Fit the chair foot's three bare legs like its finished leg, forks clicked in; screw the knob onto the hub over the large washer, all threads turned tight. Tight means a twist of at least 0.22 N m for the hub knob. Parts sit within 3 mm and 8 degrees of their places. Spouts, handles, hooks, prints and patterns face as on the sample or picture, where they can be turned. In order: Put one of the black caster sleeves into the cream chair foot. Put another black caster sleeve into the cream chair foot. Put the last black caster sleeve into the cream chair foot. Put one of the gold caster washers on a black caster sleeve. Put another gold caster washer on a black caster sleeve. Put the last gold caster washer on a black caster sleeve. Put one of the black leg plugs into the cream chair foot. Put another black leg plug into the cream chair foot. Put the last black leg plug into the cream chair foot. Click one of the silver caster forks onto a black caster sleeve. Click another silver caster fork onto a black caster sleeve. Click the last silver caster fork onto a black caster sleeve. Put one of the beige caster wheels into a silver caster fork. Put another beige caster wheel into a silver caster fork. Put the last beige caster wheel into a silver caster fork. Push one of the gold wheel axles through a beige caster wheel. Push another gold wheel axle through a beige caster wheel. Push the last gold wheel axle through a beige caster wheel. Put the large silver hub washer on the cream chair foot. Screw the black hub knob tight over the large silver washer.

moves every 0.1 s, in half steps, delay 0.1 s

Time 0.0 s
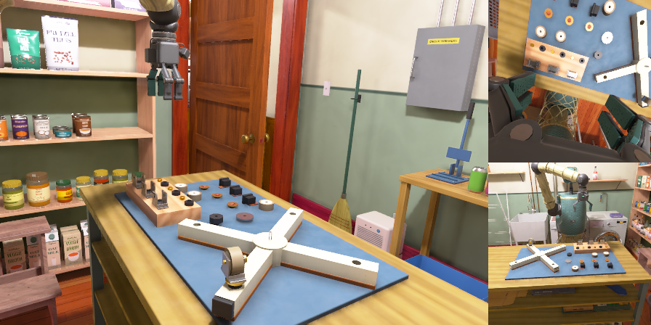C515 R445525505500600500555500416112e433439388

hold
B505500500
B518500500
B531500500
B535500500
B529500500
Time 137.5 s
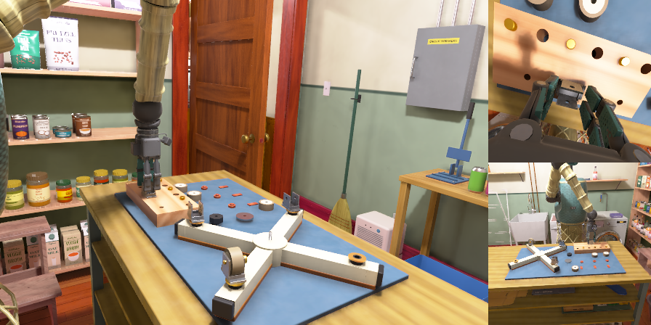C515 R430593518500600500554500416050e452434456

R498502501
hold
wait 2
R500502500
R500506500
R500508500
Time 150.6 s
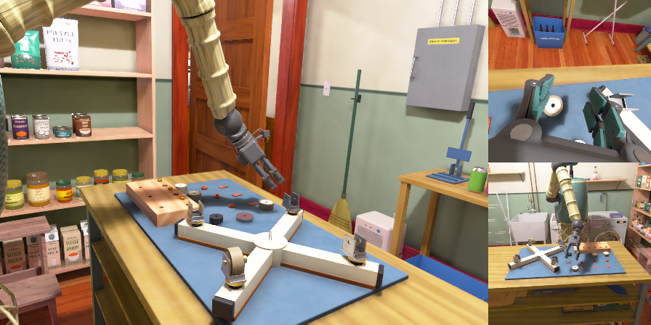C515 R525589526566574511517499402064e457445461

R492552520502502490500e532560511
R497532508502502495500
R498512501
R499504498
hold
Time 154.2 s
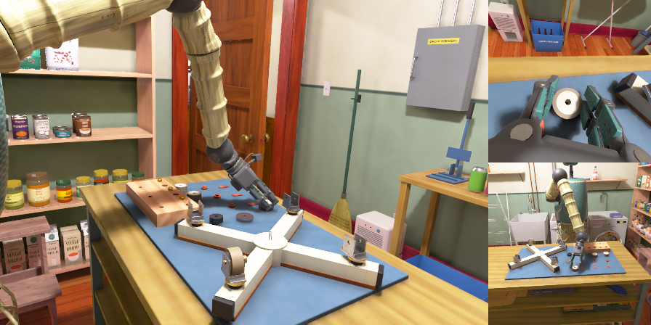C515 R524605528569571511516500401048e463460465

hold
R500490500
R499478498
R496462497498498505500
R493452495497498512500
R489444487496498520500
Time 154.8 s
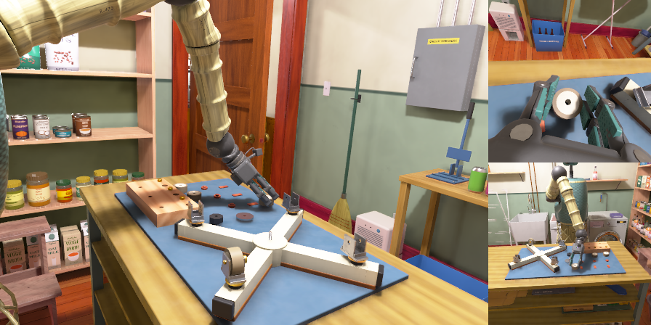C515 R523597528566574511517500401048e462453461

R486444480495498527500
R478448473493496532500e536450418
R473454468493494535500e554464400
R471460463493494537500e563480391
R466466459493496537500e567494387
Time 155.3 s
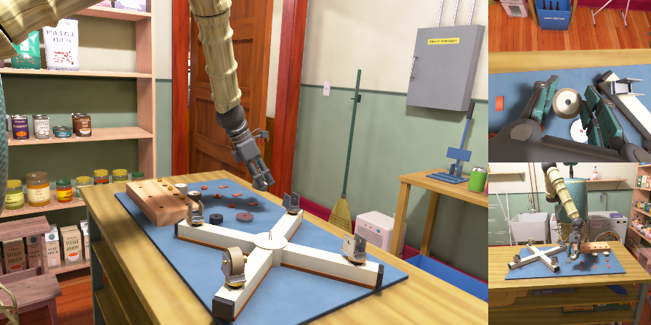C515 R517584520543590509521499402048e471441439

R462474454493496537500e566508390
R461478452492494537500e561518397
R460482450492494537500e556526406
R460484450491496536500e552532415
R458488451489496537500
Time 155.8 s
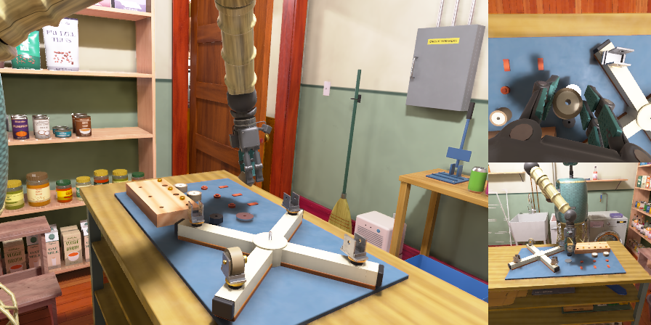C515 R507577507511599503526500403048e486444413

R458490450489494537500
R459494449489494537500
R458494447489496537500e533542444
R459496449489496537500e528542448
R458498447489494537500e525540456
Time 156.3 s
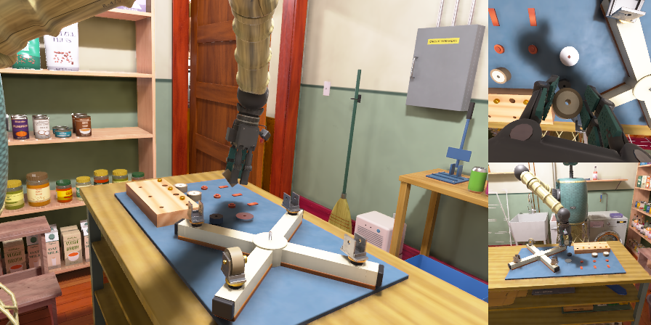C515 R496575494479597493530500405048e495453397

R457498448488494535500e523540464
R458498450488496535500e520540468
R457502448486496536500e520544472
R459502449486494536500
R461508452487494533500
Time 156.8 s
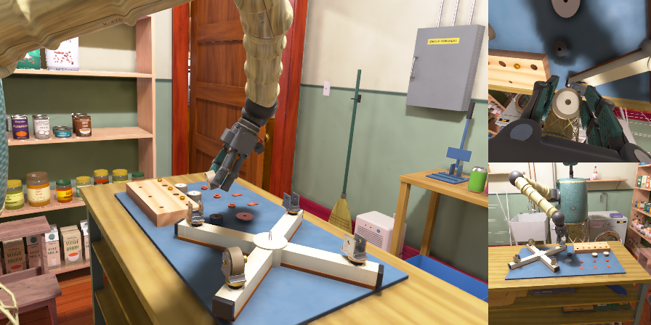C515 R484575480450585482535500406048e500463388

R465512455488496530500
R471518463488496526500
R479520475492496520500
R489518486e508526498
R495512494497500504500
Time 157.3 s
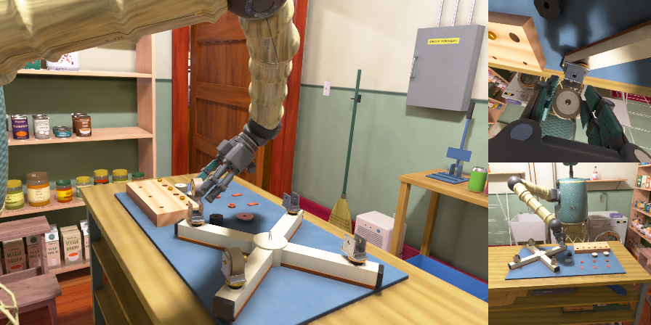C515 R478579471435571474538500407048e503472386

hold
hold
hold
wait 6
R499500503
hold
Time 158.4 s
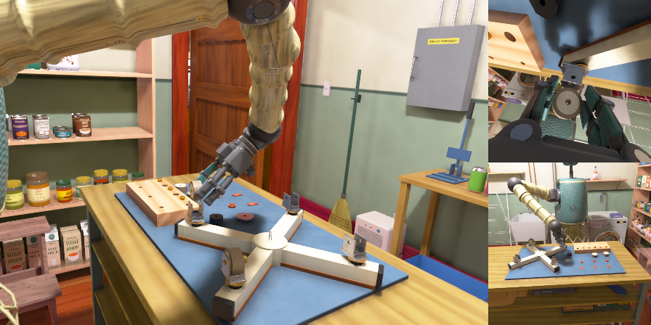C515 R478580471434571473538500407048e503472386

hold
hold
R498500501
R498502501
R500504500
R501504502
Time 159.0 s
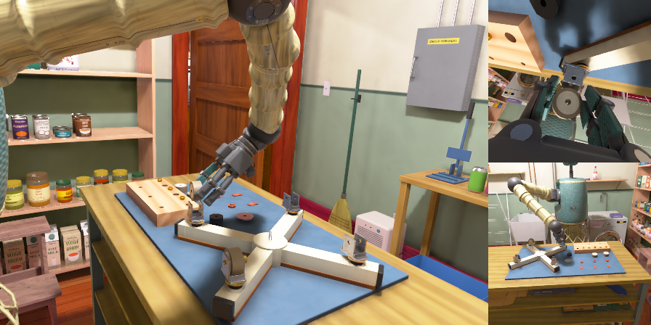C515 R478580471434571473538500407048e503473387

R499506503
R498508501
R500510500
R500512500
R498518501
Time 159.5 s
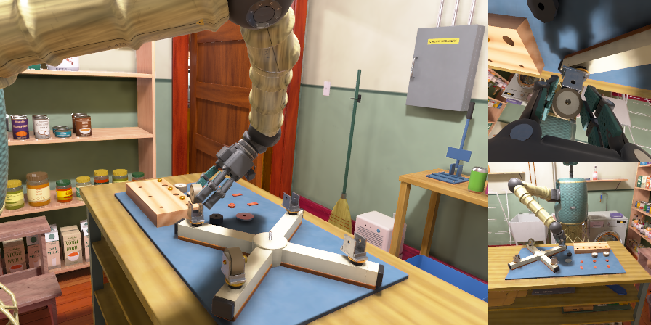C515 R478583471434571473538500407048e503474388

R498524501
R498530501
R500530500e505524506
R500522500
R500514500
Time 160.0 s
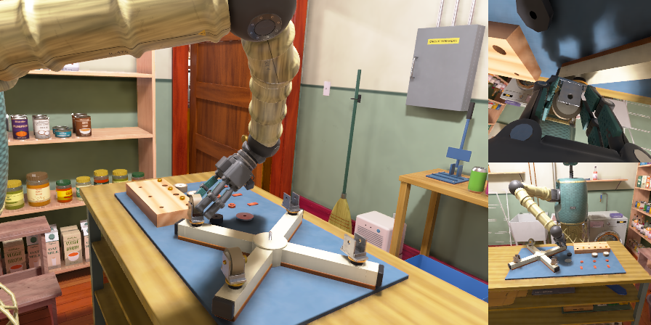C515 R478590471434571473538500407048e504479389

hold
hold
hold
hold
R500500500500500500514
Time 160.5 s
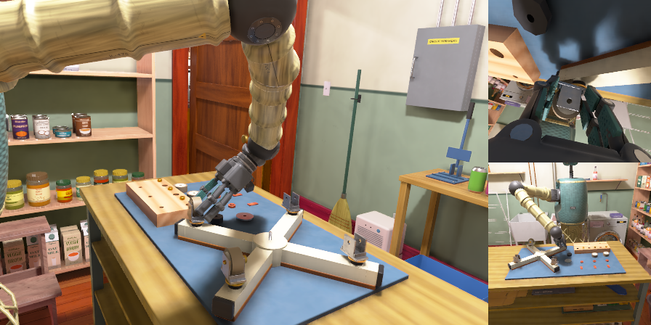C515 R478591471435571473538500407048e504479390

hold
hold
hold
hold
hold
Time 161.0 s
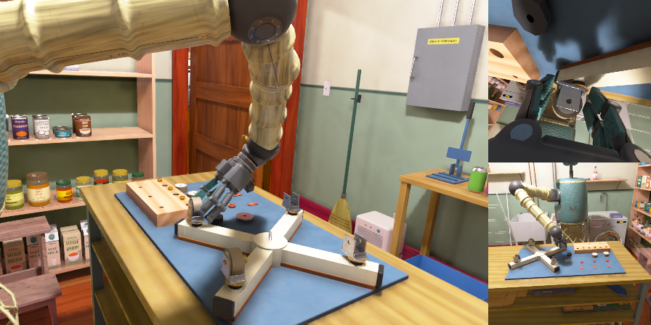C515 R478591471435571473538500407062e504479390

R498486501
R498472501
R498456505503496496500
R496450511504490494500e491466500
R495458522505484488500e489466514
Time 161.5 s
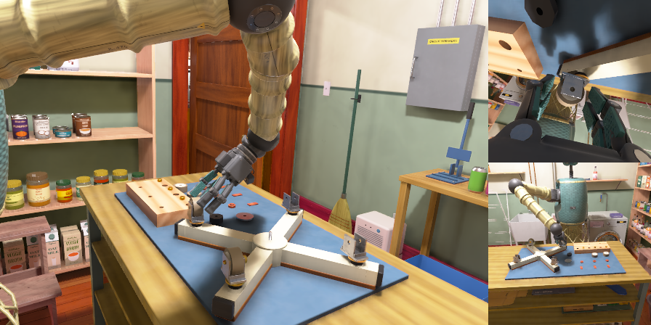C515 R477582472437573472541501409062e503473389

R493476530507478483500
R493488537510474480500
R491494540513472480500
R491496540514470480500
R492498539517470480500e485476534
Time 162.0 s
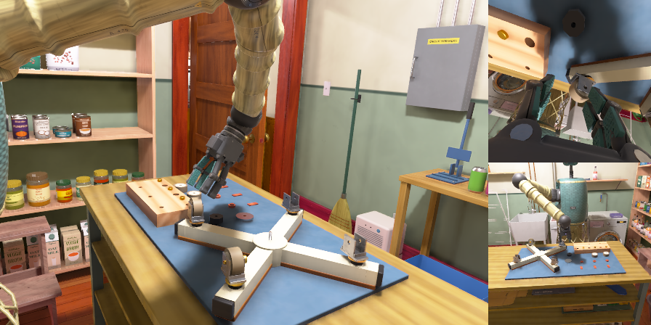C515 R476579482459585468562500422062e498464399

R491498540518472482500e488482526
R491500540518472482497e487480524
R492500542519472484500e487482524
R492500542520472486500e489484519
R491500540520472486500e492486515
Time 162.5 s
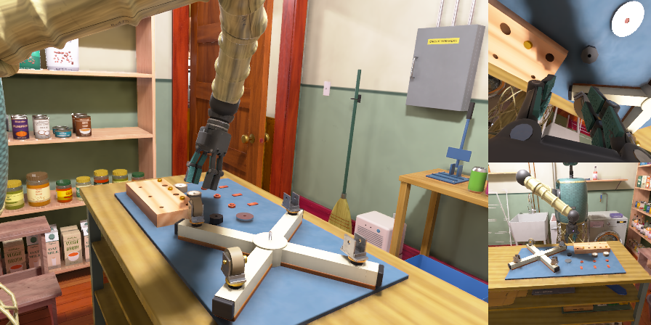C515 R473579493481595475581501441059e495459406

R492500539520472486500
R491502540522472487500
R492502542523472489500
R492500542522472491500
R492502542523472493500e502504499
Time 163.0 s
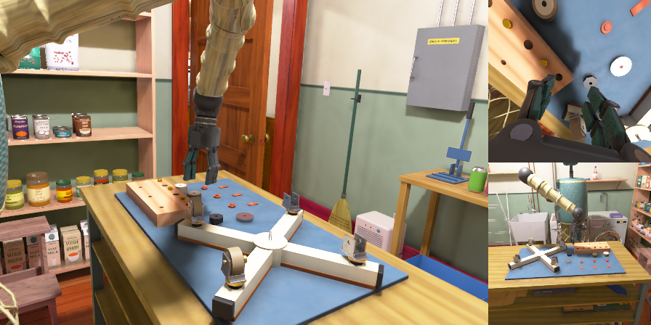C515 R471580504496600492594501466059e493456410

R492504542525472492500e505510496
R491504540526472494500e505510493
R489504541524472495500e507512492
R489504541525472497500
R491506540524472499500
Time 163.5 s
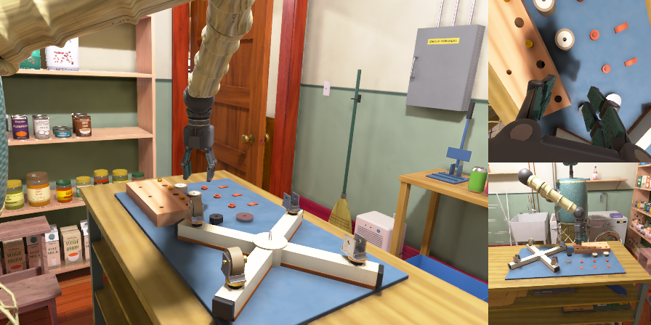C515 R468581516500599515600501492059e495459409

R492506539524472499500
R491508540525472501500
R490508538526472503500e522546481
R490510538524472504500e523554480
R492512537525472506500e522558481
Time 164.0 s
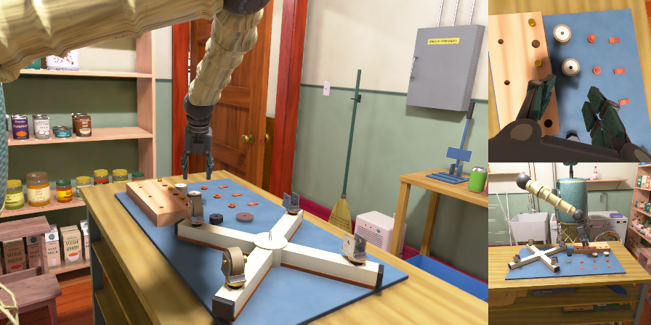C515 R465583527492593536598501520059e499469405

R492514537525472506500e522566481
R491516536524472508500
R490520534522472509500
R492522533523472511500
R491526531524472513500
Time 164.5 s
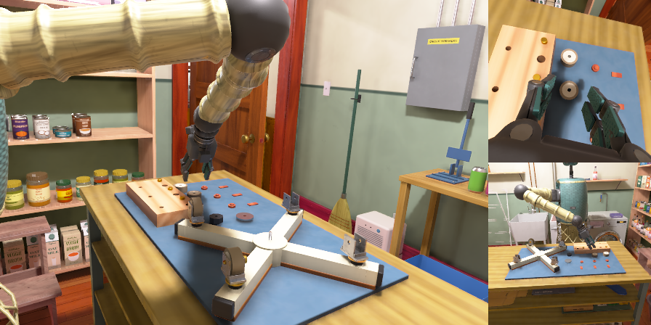C515 R463587537474582550589501546059e505490401

R493530526522472514500
R494534521519476511500e506624481
R496534515516480510500e500608487
R496526506511488508500e498572487
R497516504504494505500e497536495
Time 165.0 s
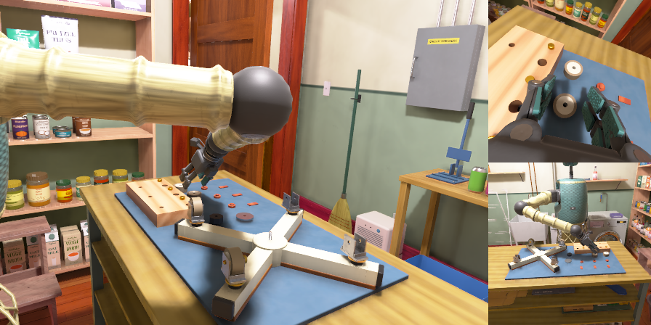C515 R461594543455571555578500563059e506518397

hold
R499502503
hold
hold
hold
R499508498
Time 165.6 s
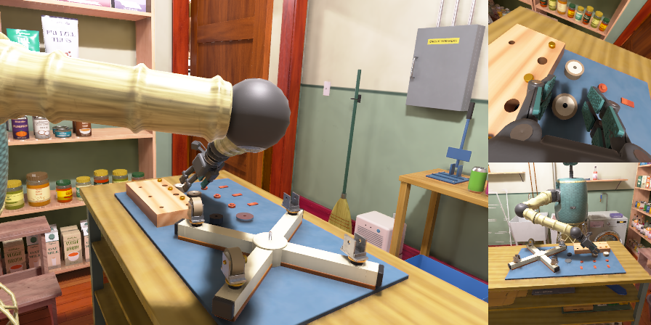C515 R461596543454570555577501564059e506520397

R499518498
R500528500
R500532500
R502526499
R502514499
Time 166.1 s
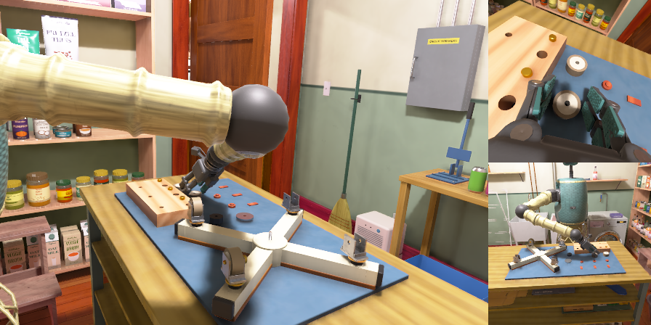C515 R461602542454570555577501564059e505524397

R500506500
hold
hold
R498500501500500500460
R498500501500500500460
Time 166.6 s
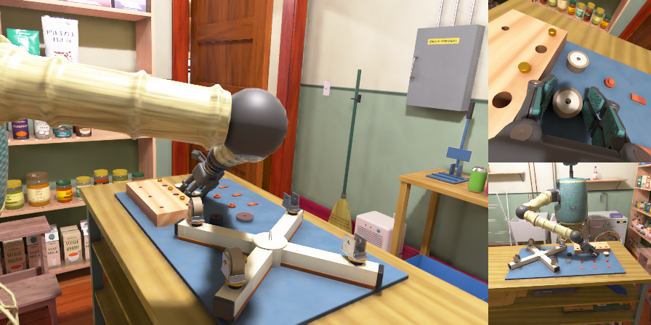C515 R461604542454570555577501564057e505524398

R500500500500500500460
R500500500500500500490
R500500500500500500490
R500500500500500500490
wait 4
R500490500
R501478497499500498500e503488492
R505460493497496495500
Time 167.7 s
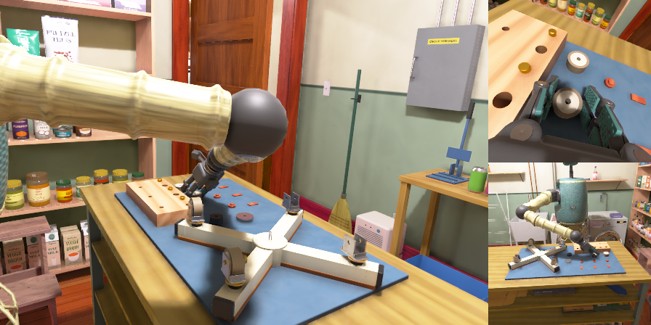C515 R461602542454570555577501564049e506523397

R513446485493492495500
R525438470488488490500
R534440456484482486500
R544448445482478482500e504444480
R552458437481478480500e502446481
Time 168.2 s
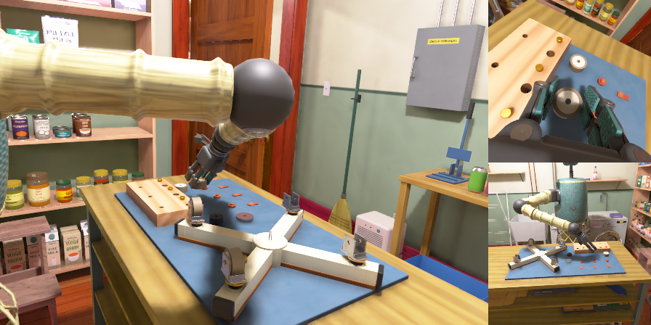C515 R468588534457579543570499572049e507508393

R558466432481478478500e501442475
R561470428481476478500e499444476
R560478426481476476500e498450474
R561482425483476475500e498452472
R562484427483478475500e498458472
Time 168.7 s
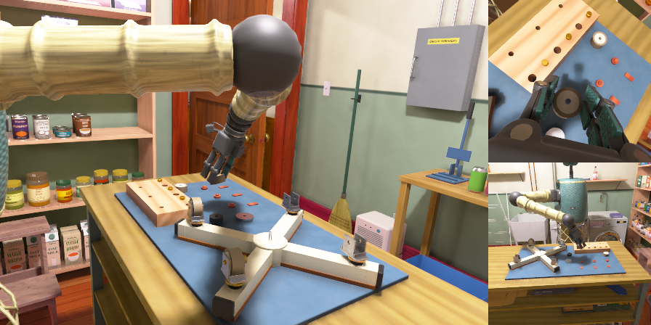C515 R484580515468592521553499585049e507494385

R564486426485478474500e497462470
R563490425485476474500e496464469
R563490425487476473500e495466462
R563492425489478472500e493464459
R564492426490478471500e492466453
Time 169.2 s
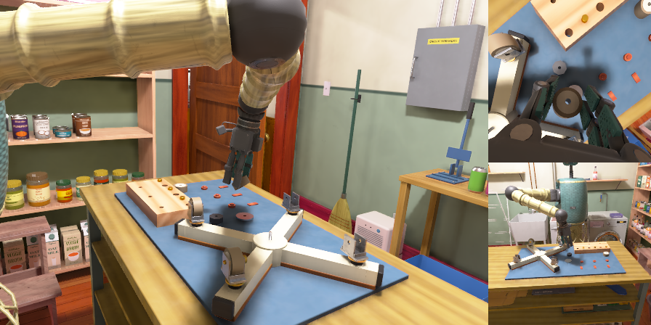C515 R501577495489599505533499594049e506485375

R564494426491476473500e493478450
R564496426491476473500e492478446
R564496426493478472500e491482444
R564496426495478471500e489486436
R561496425497478470500e487492433
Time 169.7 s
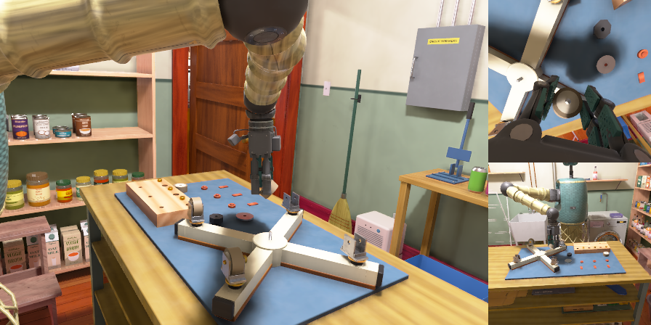C515 R519575475514599499512499599049e503479359

R561496425498478470500e485494427
R562498427498478470500e484502426
R563498429499476471500e481508420
R562500427501476470500e477514418
R562500427502478472500e474520410
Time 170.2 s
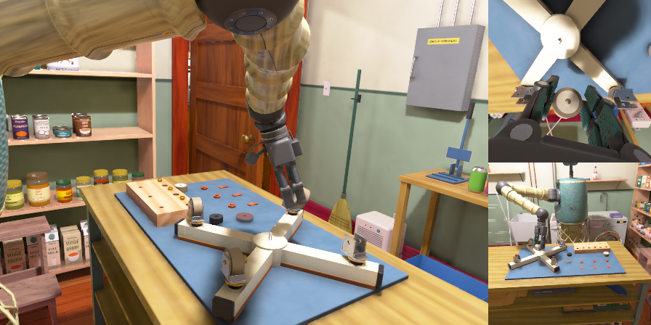C515 R537575455540592505490499599049e498480337

R561500428504478471500e470528406
R561502430507478472500
R558506432507478472500
R553510436507480474500
R542516450506484479500e470536439
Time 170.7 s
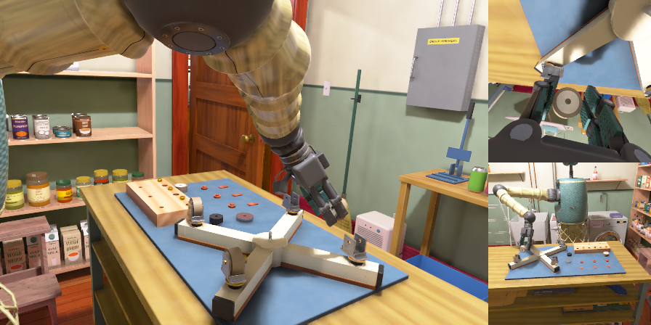C515 R554576436559578519469500595049e489488314

R532518465505488487500e478534455
R517516480503494492500
R507510492
R500506500
hold
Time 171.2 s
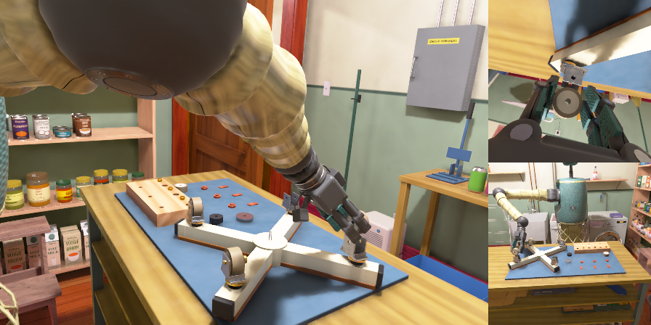C515 R560580429564572526462500593049e486493308

hold
hold
R498498501
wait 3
R501502502
hold
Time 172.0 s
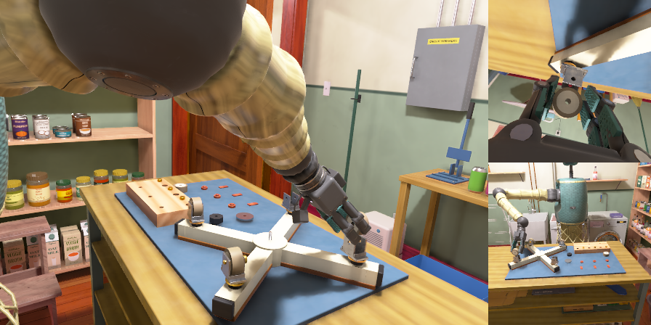C515 R560580429564572526462500593049e486493308

R501502502
R499504503
R499506503
R500508500
R500512500
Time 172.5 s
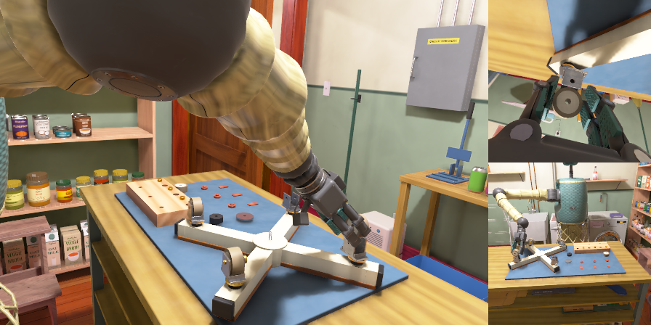C515 R560582429564572526462500593049e487494309

R498518501
R498524501
R498530501
R498530501
R497522499
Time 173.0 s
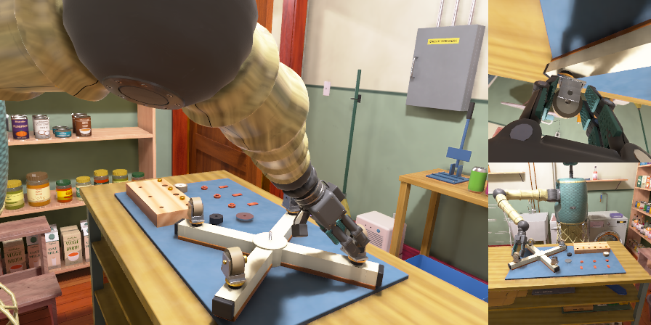C515 R560589429564572526462500593049e488495311

R497512499
R498504501
hold
hold
R498500501500500500513
hold
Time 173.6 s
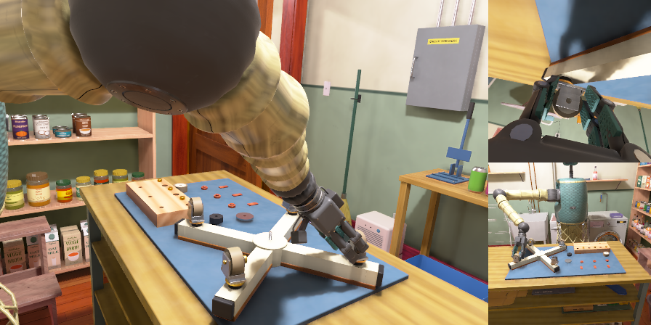C515 R560591429565572526462500593049e488496311

hold
hold
hold
hold
R501486502
R497470504
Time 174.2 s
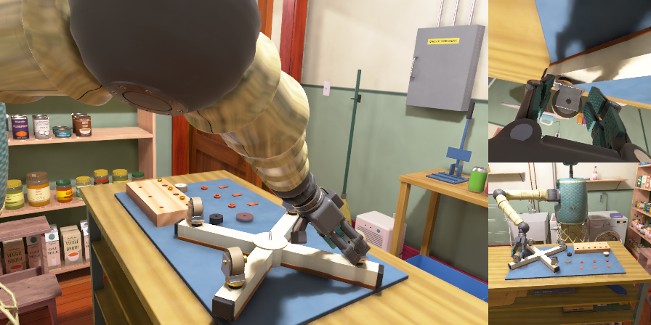C515 R560591429564572526462500593062e488496311

R490452512499498503500e494486492
R480442523496498506500e498478501
R462450545494498514500e511464528
R446464567492498520500e523458551
R435478581489498523500e531454572
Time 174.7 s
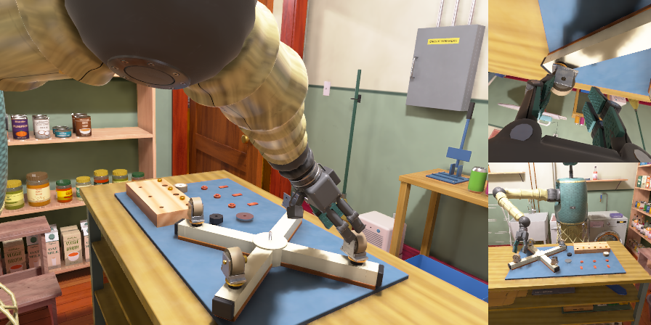C515 R554578436558577525461500592062e490488315

R429486583488496526500e532458580
R428492584488496526500e532462589
R428496584488496526500e530464594
R429498586488496526500e528468598
R429498586488496526503e525476597
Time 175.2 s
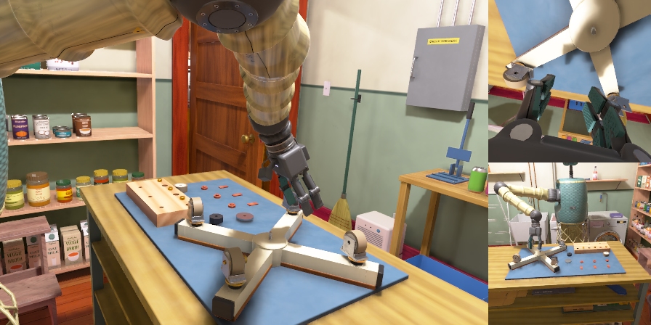C515 R535576458538591517458500591062e498478340

R429500583488498526500e521482599
R428502584488498526500e519488598
R429502583488496526500e515494599
R429502583490496525500e513500599
R429502582490496525500e509504600
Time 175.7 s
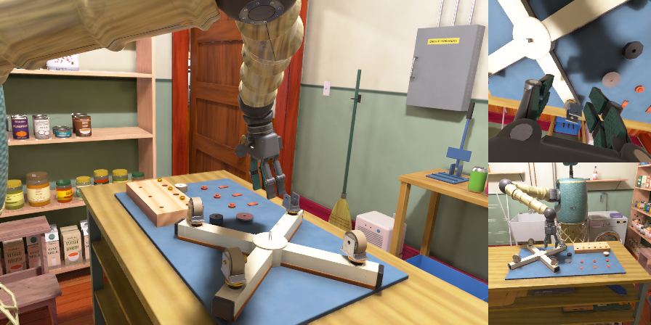C515 R516576481515599507455500589065e503475367

R429502582487496524500e506508599
R429504582487496524500e503514606
R429504583488496526500e499520603
R429504583488496526500e496528602
R430506581487498524500e493530599
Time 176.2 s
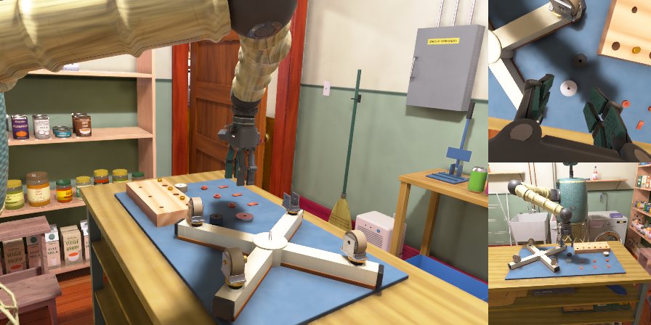C515 R496577504492600495452500588065e504479396

R430508581489498523500e488534604
R429508583489496523500e483536602
R429510582487496524500e479542602
R429512582487496524500e474548602
R430514581486498522500e467548605
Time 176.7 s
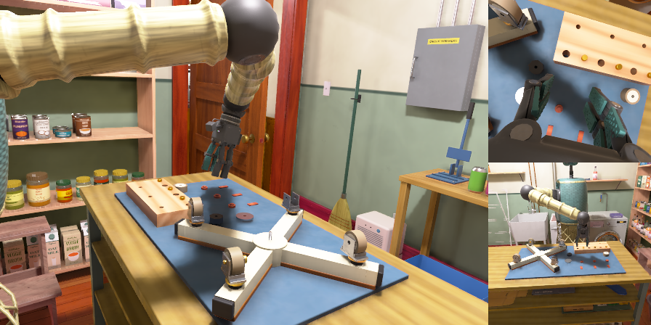C515 R476579526470594482449500586065e498490424

R432516580486498522500e461548602
R430520581487496524500e455560600
R431524578487496524500e449566601
R432530575486498522500e442568600
R436538574488498521500e434572597
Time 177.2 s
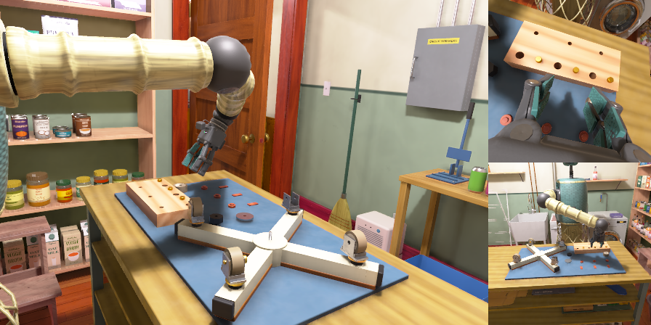C515 R458585548451581469446500584065e485506452

R446546562489498519500e433572586
R458548545490498516500
R475538526494498510500
R490524512
R498510501500500500500
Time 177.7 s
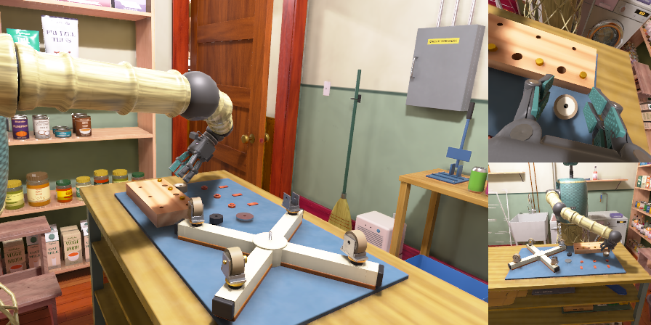C515 R446596561441570461445500583065e471521468

R500502500
R500500500
hold
hold
hold
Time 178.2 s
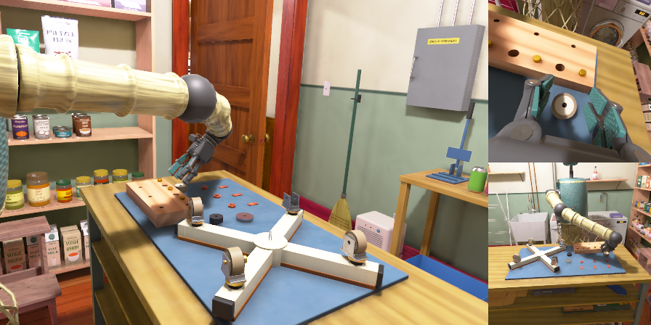C515 R446596561441570461445500583065e471521469

hold
hold
R502500499
hold
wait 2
R500508500
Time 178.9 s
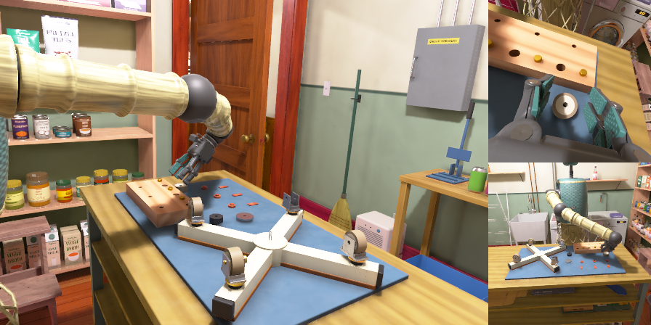C515 R446596561441570461445500583065e471521468

R500516500
R499526498
R499532498
R500526500
R500516500
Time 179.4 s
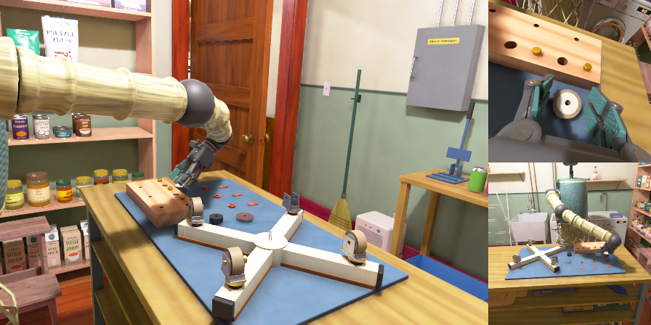C515 R446603561440570461445500583065e469525469

R500506500
hold
R500498500500500500460
R500500500500500500460
R500500500500500500460
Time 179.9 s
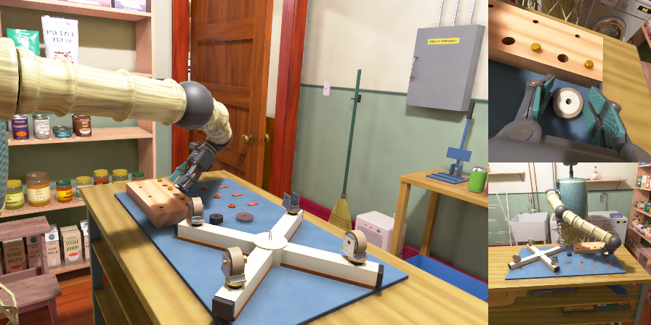C515 R446604561441570461445500583049e469525469

R500500500500500500490
R500500500500500500490
R500500500500500500490
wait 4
R500490500
R502476499501500497500
R508458494504502494500e526464476
R516444488508502489500e541450460
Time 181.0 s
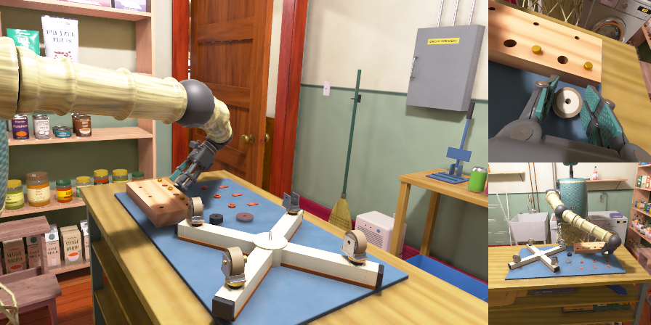C515 R447600561442571461445500583048e472521467

R531434476512502483500
R543434466515504477500
R555442458517504472500
R563452451518504469500e554412414
R571462445520504468500e551422408
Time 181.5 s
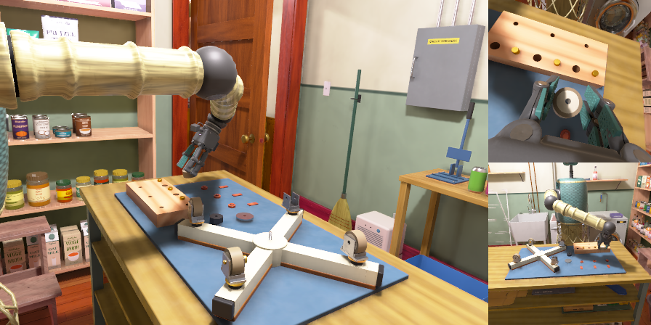C515 R458585552458587474447500585048e487498449

R575470443520504468500e545428405
R576476441520506468500e537430411
R576480441517506467500e528432415
R576484441517504467500e522440418
R577486443516504465500e518446418
